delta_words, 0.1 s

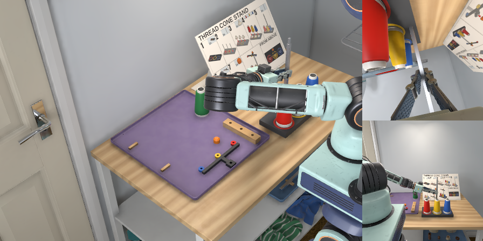R 303 1107 1539, 66 33 67, -71 2 70, 11. Base. Camera 1287, -4 65 76, 100 7 0

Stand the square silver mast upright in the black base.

R right 0 tipaway 0 open 22 B500500500
